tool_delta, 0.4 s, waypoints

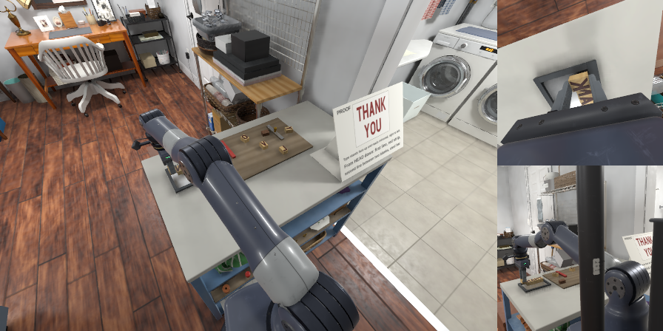R -312 635 579, -1 100 0, -52 -1 85, 35. Base. Head -12 47. Camera 687, 0 73 68, 100 0 0

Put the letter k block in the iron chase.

R498500508500500500467 B500500500 E501500
